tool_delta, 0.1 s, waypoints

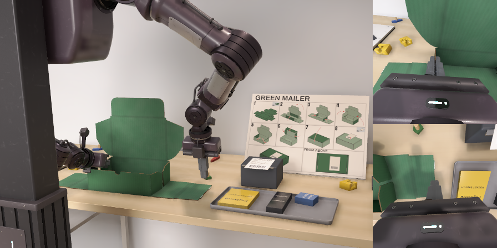R 42 424 1327, 6 98 20, 94 1 -33, 0. L -302 429 1509, 34 37 87, 93 0 -36, 2. Base. Camera 492, -1 19 98, 100 3 0

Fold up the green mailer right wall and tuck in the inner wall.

R503511510499486503500 L491501501500501500498 B500499500
